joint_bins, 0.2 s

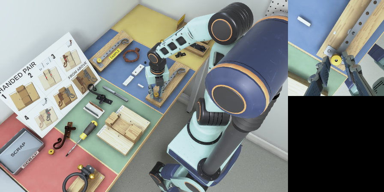R joints 50 7 47 140 -10 36 39, 321 -26 64, -1 0 -100, -57 -82 1, 31. Torso joints 363. Base. Camera -82 506 1045, 37 -41 -83, -74 -67 -1

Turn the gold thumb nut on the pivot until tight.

140 128 140 130 126 126 42 58 128 128 128 128
